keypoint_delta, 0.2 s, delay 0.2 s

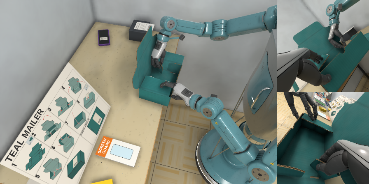R 114 799 802, 15 99 -6, -69 6 -72, 0, tips 16 40 124, 21 52 125, 4 51 125. L 157 785 599, -39 83 40, 64 56 -54, 58, tips 18 -33 124, 23 -105 124, 4 -106 125. Base. Camera 1630, 0 79 62, 100 0 0

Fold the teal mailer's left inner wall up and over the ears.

R499508502503499500503500500t504536479i498474486m502491496 L489504518519506468518533470t500496498i500502501 B500500500
